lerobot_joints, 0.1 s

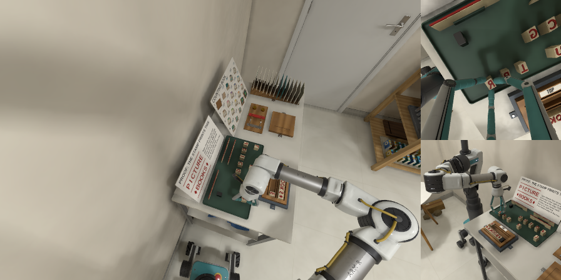R joints 118 43 -109 118 -84 78 -44, 455 -104 38, 6 -1 -100, 45 -89 3, 23, tips 0 -19 200, 12 7 199, -17 11 199. Torso joints 227. Camera 188 7 935, 53 11 -84, 20 -98 0
{"j1.pos": 117.9, "j2.pos": 42.7, "j3.pos": -109.0, "j4.pos": 118.1, "j5.pos": -84.5, "j6.pos": 77.8, "j7.pos": -44.2, "grip.pos": 13, "thumb_x.pos": 0.0, "thumb_y.pos": -19.3, "thumb_z.pos": 199.5, "index_x.pos": 11.9, "index_y.pos": 7.0, "index_z.pos": 198.6, "middle_x.pos": -16.9, "middle_y.pos": 11.3, "middle_z.pos": 199.3, "t1.pos": 226.6}

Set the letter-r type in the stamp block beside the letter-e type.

{"j1.pos": 120.3, "j2.pos": 43.5, "j3.pos": -107.0, "j4.pos": 117.6, "j5.pos": -81.3, "j6.pos": 80.5, "j7.pos": -45.6, "grip.pos": 4, "thumb_x.pos": 0.0, "thumb_y.pos": -14.8, "thumb_z.pos": 198.5, "index_x.pos": 10.1, "index_y.pos": 5.7, "index_z.pos": 198.1, "middle_x.pos": -11.6, "middle_y.pos": 5.7, "middle_z.pos": 197.6, "t1.pos": 226.6}
